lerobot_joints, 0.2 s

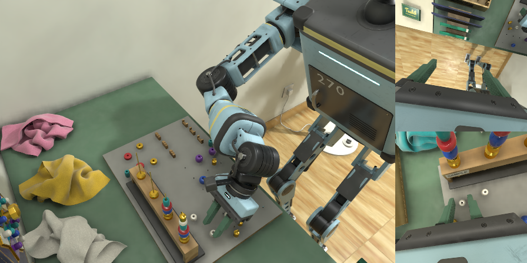R joints 93 3 -75 82 34 -90 -109, 591 45 59, 52 0 -86, 0 -100 0, 30. L joints 24 128 29 119 134 -89 40, 356 325 352, 0 0 -100, 0 -100 0, 110. Torso joints 399. Base. Camera 821 311 743, -40 -57 -72, -82 57 0
{"right_j1.pos": 93.1, "right_j2.pos": 3.0, "right_j3.pos": -74.7, "right_j4.pos": 82.3, "right_j5.pos": 33.9, "right_j6.pos": -90.0, "right_j7.pos": -108.7, "right_grip.pos": 27, "left_j1.pos": 23.6, "left_j2.pos": 128.1, "left_j3.pos": 28.7, "left_j4.pos": 118.8, "left_j5.pos": 133.9, "left_j6.pos": -89.0, "left_j7.pos": 39.6, "left_grip.pos": 100, "t1.pos": 399.0, "forward.pos": 0.0, "left.pos": 0.0, "turn_left.pos": 0.0}

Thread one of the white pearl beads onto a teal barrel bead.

{"right_j1.pos": 92.7, "right_j2.pos": 3.0, "right_j3.pos": -75.0, "right_j4.pos": 82.1, "right_j5.pos": 33.6, "right_j6.pos": -89.6, "right_j7.pos": -108.6, "right_grip.pos": 27, "left_j1.pos": 23.5, "left_j2.pos": 128.1, "left_j3.pos": 28.7, "left_j4.pos": 118.8, "left_j5.pos": 133.9, "left_j6.pos": -89.0, "left_j7.pos": 39.6, "left_grip.pos": 100, "t1.pos": 399.0, "forward.pos": 0.0, "left.pos": -0.2, "turn_left.pos": 0.0}
